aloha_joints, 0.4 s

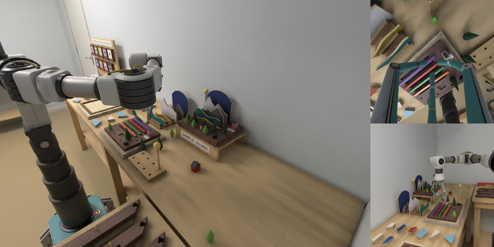R joints 91 58 -89 113 -89 91 37, 434 -204 101, -1 1 -100, -95 -31 0, 34, tips 0 -24 200, 20 12 200, -20 12 199. Torso joints 378. Base. Camera 31 -996 554, 56 67 -48, 76 -65 -2
[1.589, 1.017, -1.545, 1.977, -1.559, 1.590, 0.641, 0.19, 0.000, -0.024, 0.200, 0.020, 0.012, 0.200, -0.020, 0.012, 0.199, 0.378, 0.000, 0.000, 0.000]

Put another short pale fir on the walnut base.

[1.560, 1.053, -1.541, 1.696, -1.597, 1.571, 0.252, 0.20, 0.000, -0.024, 0.200, 0.020, 0.012, 0.200, -0.021, 0.012, 0.199, 0.378, 0.000, 0.000, 0.000]
